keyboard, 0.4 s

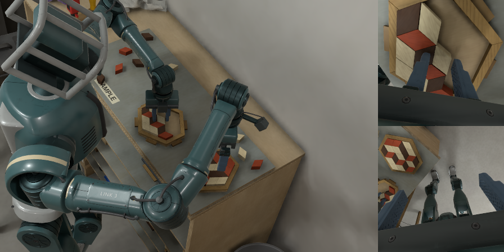R 179 1131 853, 0 100 0, -3 0 -100, 110. L 23 1475 1235, 0 100 1, 100 0 8, 34. Base. Camera 1527, 6 77 63, 100 -8 0

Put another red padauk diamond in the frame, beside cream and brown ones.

L> r5 x1
